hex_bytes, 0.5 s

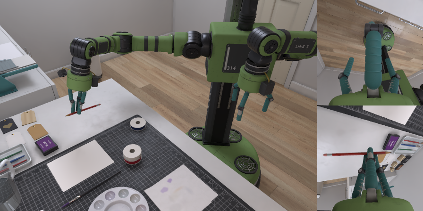R -304 555 708, -22 95 -22, -1 -23 -97, 12. L 272 483 609, 0 100 0, -100 0 9, 102. Camera 1407, 0 60 80, 100 1 0

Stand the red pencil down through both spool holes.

A7FAF16104A15108EAEC4800800800800800800000
